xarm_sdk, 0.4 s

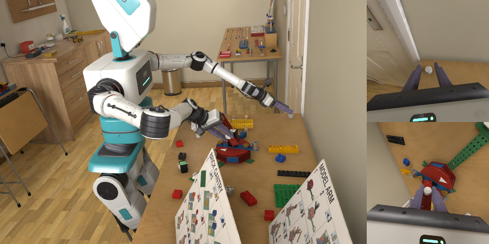R 481 -26 916, 53 44 -72, -84 21 -50, 26. L 775 400 846, 79 21 -57, 26 -97 0, 44. Base. Camera 588 -1322 1607, -20 88 -42, 98 17 -10
right.set_servo_cartesian([481.0, -26.1, 915.6, -145.4, 28.6, -85.5])
right.set_gripper_position(173)
left.set_servo_cartesian([775.2, 400.2, 846.4, -179.9, -54.9, 15.1])
left.set_gripper_position(295)
base.move(0.0, 0.0, 0.0)

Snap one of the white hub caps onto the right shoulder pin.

right.set_servo_cartesian([479.7, -30.2, 915.5, -145.1, 29.1, -84.9])
right.set_gripper_position(134)
left.set_servo_cartesian([775.0, 400.6, 845.9, -179.9, -54.9, 15.1])
base.move(0.1, 0.2, 0.0)
